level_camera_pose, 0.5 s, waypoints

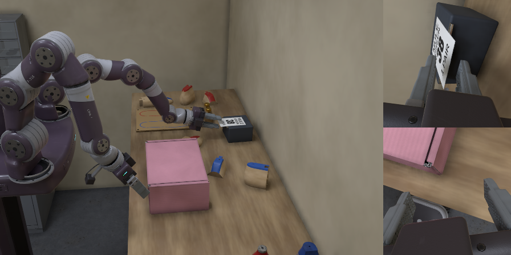R -171 790 1090, 43 85 29, 56 0 -83, 94. L 117 870 1674, 95 25 16, -25 97 -4, 30. Base. Camera 949, 0 47 88, 100 0 0
R457697522543585529556500417094 L529717669595525516475597496030 B500500500

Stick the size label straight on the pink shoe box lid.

L532718669596522517479598497030
